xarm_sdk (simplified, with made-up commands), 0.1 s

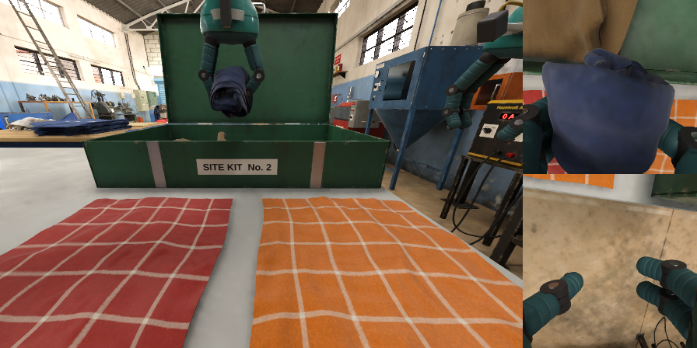R 480 -339 146, 18 0 -98, 97 18 18, 44, tips 0 -31 146, 12 30 146, -12 30 147. L 556 51 182, 13 1 -99, 1 -100 -1, 17, tips 0 17 146, 12 -17 147, -12 -17 147. Base. Head 0 20. Camera 186 0 171, 94 0 -34, 0 -100 0
right.set_servo_cartesian([480.1, -338.6, 145.6, 169.8, 1.6, 100.1])
right.set_gripper_position(295)
right.move_thumb(0.0, -31.0, 145.6)
right.move_index(11.5, 29.8, 146.5)
right.move_middle(-11.5, 30.1, 146.8)
left.set_servo_cartesian([555.7, 51.0, 182.3, -179.3, -7.5, 0.4])
left.set_gripper_position(112)
left.move_thumb(0.0, 16.8, 145.5)
left.move_index(11.5, -16.9, 146.7)
left.move_middle(-11.5, -16.9, 146.6)
base.move(0.0, 0.0, 0.0)
head.move(0.0, 20.0)

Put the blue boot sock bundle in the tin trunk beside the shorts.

right.set_gripper_position(298)
right.move_thumb(0.0, -31.3, 145.5)
right.move_index(11.5, 30.3, 146.4)
right.move_middle(-11.5, 30.2, 146.7)
left.set_servo_cartesian([577.8, 30.0, 181.3, -179.4, -8.1, 0.5])
left.set_gripper_position(97)
left.move_thumb(0.0, 15.9, 145.3)
left.move_index(11.5, -16.0, 146.5)
left.move_middle(-11.5, -15.1, 145.7)
base.move(0.1, 0.0, 0.0)
head.move(0.1, 20.0)
